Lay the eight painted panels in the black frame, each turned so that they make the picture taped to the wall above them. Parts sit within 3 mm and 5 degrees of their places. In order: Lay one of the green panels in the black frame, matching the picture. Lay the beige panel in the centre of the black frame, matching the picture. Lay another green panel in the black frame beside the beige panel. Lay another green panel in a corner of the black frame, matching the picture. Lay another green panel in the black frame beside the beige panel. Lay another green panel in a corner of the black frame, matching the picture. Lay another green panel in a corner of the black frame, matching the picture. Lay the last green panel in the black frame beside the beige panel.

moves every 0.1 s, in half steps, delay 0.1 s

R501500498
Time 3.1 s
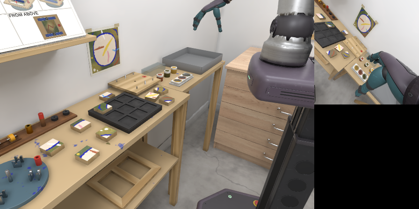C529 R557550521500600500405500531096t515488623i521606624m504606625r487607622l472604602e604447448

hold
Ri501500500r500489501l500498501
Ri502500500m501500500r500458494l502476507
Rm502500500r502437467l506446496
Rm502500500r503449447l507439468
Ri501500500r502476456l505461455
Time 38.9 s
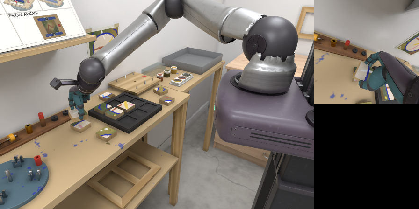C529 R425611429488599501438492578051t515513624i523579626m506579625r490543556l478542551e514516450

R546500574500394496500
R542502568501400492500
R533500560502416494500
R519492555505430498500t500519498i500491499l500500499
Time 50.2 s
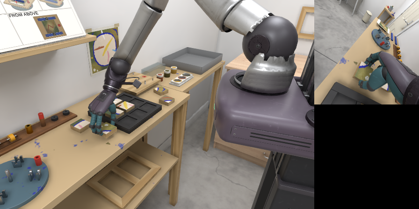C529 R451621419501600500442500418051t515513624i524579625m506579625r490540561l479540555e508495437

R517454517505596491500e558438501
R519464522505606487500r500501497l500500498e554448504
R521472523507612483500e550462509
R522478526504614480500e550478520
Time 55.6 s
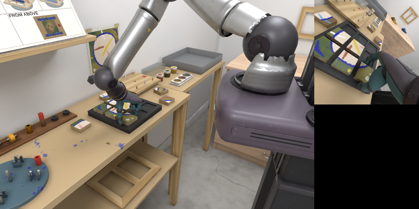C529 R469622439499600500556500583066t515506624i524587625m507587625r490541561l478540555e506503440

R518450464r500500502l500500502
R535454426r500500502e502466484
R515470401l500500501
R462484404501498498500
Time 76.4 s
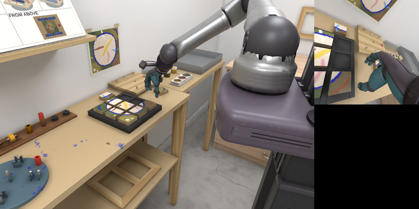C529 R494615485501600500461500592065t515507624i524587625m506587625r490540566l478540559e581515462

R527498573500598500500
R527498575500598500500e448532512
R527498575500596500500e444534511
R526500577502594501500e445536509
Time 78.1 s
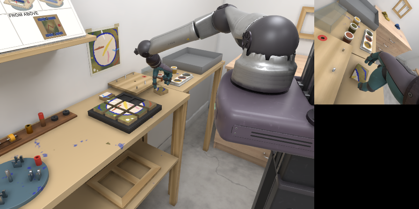C529 R504620515500600500574500567065t515507624i524587625m506587625r490540566l479540560e561531466

R501536498
hold
hold
hold
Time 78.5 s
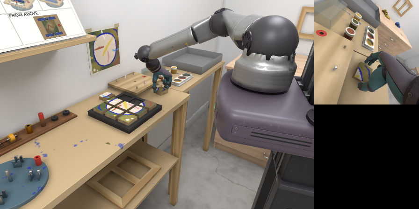C529 R504626515500600500575500566065t515507624i524587625m506587625r490540566l479540560e559535466

hold
hold
Rt500505500i500495500m500495500
hold
Ri500495500m500495500
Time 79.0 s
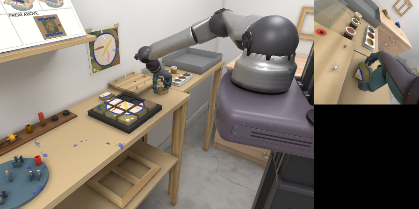C529 R504626515500600500575500566061t515509624i524584625m506585626r490540566l479540560e559535466

Rt500504500i500495500m500495500
Rt500504500i500495500m500495500
Rt500499500i500495500m500495500
Rt500504500i500499500m500498499r500500499
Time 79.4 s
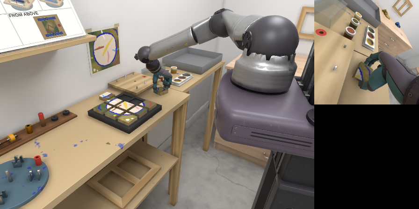C529 R504626515500600500575500566053t515511625i524580625m506580626r490540566l479540560e559535466

Rt500512499i499497500m500496499r500500497l500500498
Rt501520497i499494499m500494498
Ri499493499r500500497l501500497
R501482498t501519498i500490499m500490498r500500497
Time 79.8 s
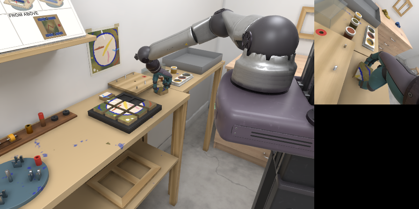C529 R504626515500600500575500566051t515513624i523580625m507580625r490540564l479540558e559535466

R501454498t501517498r500500497l501500498
R498420495501488498500r500500497l500500498e523456501
R491394490501466498500t501518498r500500497l500500498e537432499
R474392479501444498500
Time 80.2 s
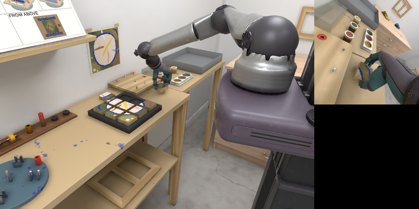C529 R504619515500600500573500568051t515513624i524579625m507579625r490540560l479540555e560532466

R449406465501426496500t501519497i499491499m499491498r500501497l500501498
R429436451501414496500
R415464441501406496500e508460495
R411484437501402496500r500501499l500501498e512476496
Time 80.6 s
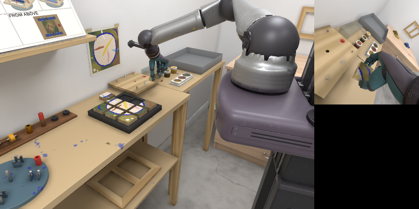C529 R496606510502600501542498591051t515513624i524579625m506579625r490541558l479541553e565520465

R411494437501400496500
R412496438503400497500
R412498438503398497500r499501499e505490498
R411500437503400499500e503496499
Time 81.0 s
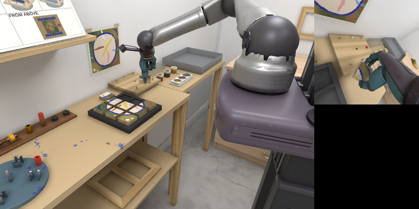C529 R482605501503600503490497599051t515513624i524579625m506579625r490542557l478541551e566517465

R409500437503400499500e500500500
R409506437504404501500
R410520439504410501500
R425538449504424501500
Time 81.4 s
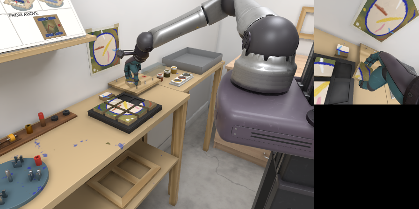C529 R468605492502600506441496581051t515513624i524579625m506579625r490542556l478542551e565516465

R449552465502440501500e481534505
R476552480501460503500e492536505
Re499526504
hold
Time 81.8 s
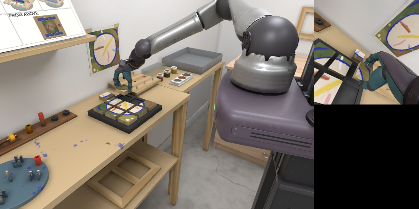C529 R459613487500600508419495558051t515513624i524579625m506579625r490542556l478542551e562520465

R501504498
hold
hold
hold
R502514501
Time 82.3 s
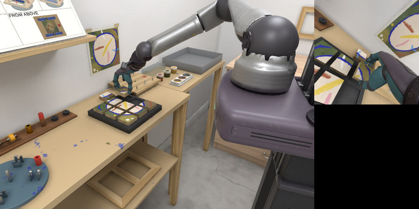C529 R459614487499600508417494556051t515513624i524579625m506579625r490542556l478542551e562521465

R502528501
R503534499498500499500
R501530496e495526502
R502518494
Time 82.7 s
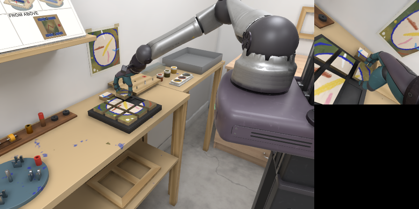C529 R459618487499600507418495556051t515513624i524579625m506579625r490542556l478542551e561523466

R503510493
R502508494494500498500
R501508498488500498500t502519497r500501499
R499508502488500498500
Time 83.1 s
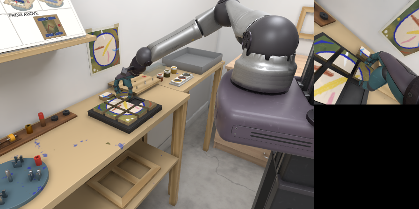C529 R459621486499600506417496556051t515513624i524579625m506579625r490542556l478542551e561525466

R499506502490500498500
R499502502
hold
hold
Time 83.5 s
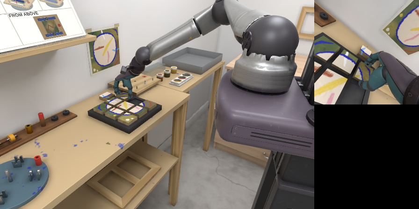C529 R459622487500600500417500556051t516513624i524579625m506579625r490543556l478542551e559524466

hold
hold
Rt501509499i499495499m500495499
Rt499500500i500499500m500499500
Rt500498500i500502500m500502500
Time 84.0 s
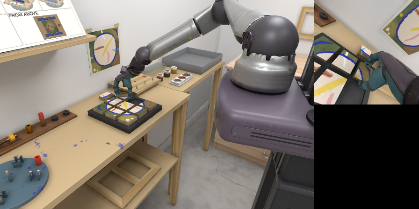C529 R459622487500600500417500556052t516512624i524579625m506579625r490543556l478542551e559524466

Rt500497500i500505500m500505500
Rt500496500i500506500m500506500r500499502l500499501
Rt500497500r500497503l501497503
Rt500499500r500498506l501498505
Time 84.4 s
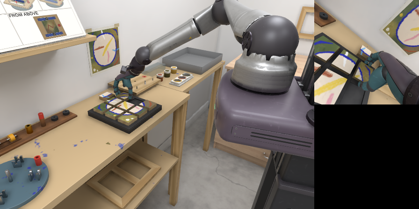C529 R459622487500600500417500556061t515508624i524584625m506584625r490542557l478541551e559524466

Rr500499504
R499488497
R494468500r500500502l500501503
R471456508r500500502e478476496
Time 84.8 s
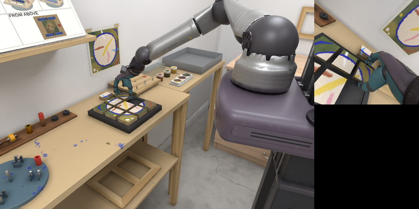C529 R459621487500600500417500556062t515508624i524585625m506585625r490541561l479539556e559524466

R437456523r500500502e448492495
R406472532500498500500r500500502l500500501e419512492
R387488538500496500500r500500502e406534489
R396506535r500500502l500499501
